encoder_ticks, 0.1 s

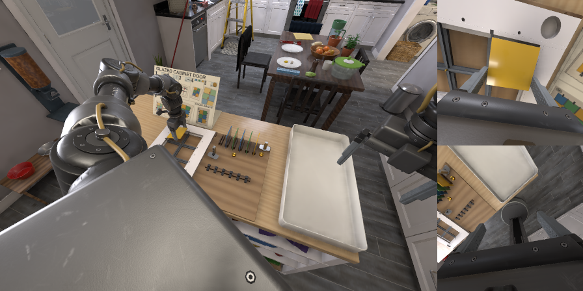R joints 144 -4 -133 106 -31 41 -159, 456 -24 1305, 0 0 -100, 0 -100 0, 110. L joints 68 73 -103 65 -55 8 21, 385 693 940, 1 0 -100, 90 44 1, 90. Torso joints 923. Base. Head 48 50. Camera 101 58 1614, 43 48 -77, 74 -67 0
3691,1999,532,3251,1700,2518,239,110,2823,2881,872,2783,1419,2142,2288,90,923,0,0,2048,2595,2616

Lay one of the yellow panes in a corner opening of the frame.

3691,1999,533,3252,1700,2518,240,110,2822,2880,873,2783,1421,2139,2291,80,923,0,0,2048,2594,2616
